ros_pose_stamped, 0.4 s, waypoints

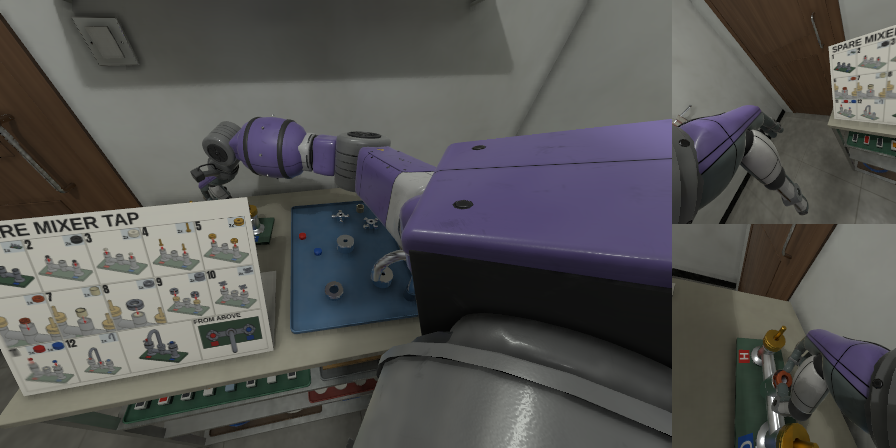R 640 -330 86, -10 4 -99, 99 -1 -10, 10, tips 18 29 107, 18 63 108, 6 44 66, -10 42 58. L 402 291 319, 0 0 -100, -100 0 0, 96, tips 15 12 123, 21 -106 124, 4 -106 125, -13 -107 122. Base. Head -60 43. Camera 124 -72 483, 37 -64 -68, -86 -51 0
right_pose: {position: {x: 0.6402, y: -0.3300, z: 0.0861}, orientation: {x: -0.710, y: -0.702, z: 0.023, w: 0.049}}
right_gripper: {position: 0.0095}
right_thumb: {thumb_x: 0.0176, thumb_y: 0.0291, thumb_z: 0.1069}
right_index: {index_x: 0.0180, index_y: 0.0629, index_z: 0.1080}
right_middle: {middle_x: 0.0061, middle_y: 0.0443, middle_z: 0.0660}
right_ring: {ring_x: -0.0097, ring_y: 0.0416, ring_z: 0.0580}
left_pose: {position: {x: 0.4017, y: 0.2909, z: 0.3191}, orientation: {x: 0.707, y: -0.707, z: 0.001, w: 0.000}}
left_gripper: {position: 0.0960}
left_thumb: {thumb_x: 0.0151, thumb_y: 0.0120, thumb_z: 0.1231}
left_index: {index_x: 0.0211, index_y: -0.1057, index_z: 0.1242}
left_middle: {middle_x: 0.0040, middle_y: -0.1062, middle_z: 0.1253}
left_ring: {ring_x: -0.0125, ring_y: -0.1069, ring_z: 0.1215}
base: {forward: 0.0000, left: 0.0000, turn_left: 0.000}
head: {pan: -1.039, tilt: 0.742}

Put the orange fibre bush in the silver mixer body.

right_pose: {position: {x: 0.6401, y: -0.3301, z: 0.0821}, orientation: {x: -0.710, y: -0.702, z: 0.026, w: 0.050}}
right_gripper: {position: 0.0121}
right_thumb: {thumb_x: 0.0177, thumb_y: 0.0270, thumb_z: 0.1071}
right_index: {index_x: 0.0177, index_y: 0.0649, index_z: 0.1078}
right_middle: {middle_x: 0.0061, middle_y: 0.0443, middle_z: 0.0659}
left_pose: {position: {x: 0.4015, y: 0.2909, z: 0.3194}, orientation: {x: 0.707, y: -0.707, z: 0.000, w: 0.000}}
base: {forward: -0.0004, left: -0.0003, turn_left: 0.000}
head: {pan: -1.037, tilt: 0.742}
